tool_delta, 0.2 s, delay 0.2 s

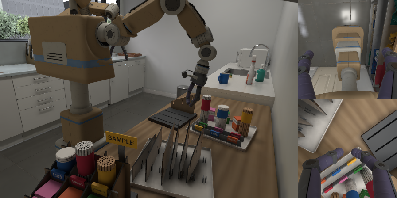R 200 284 797, -23 97 0, -22 -5 97, 14, tips 0 -15 146, 0 15 147. L -213 134 1304, 0 100 0, 85 0 -52, 126, tips 0 75 146, 0 -74 147. Base. Camera 1309, 1 32 95, 100 -3 0

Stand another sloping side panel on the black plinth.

R529404494511505462499t500501500i500500500 L500500500 B500500500
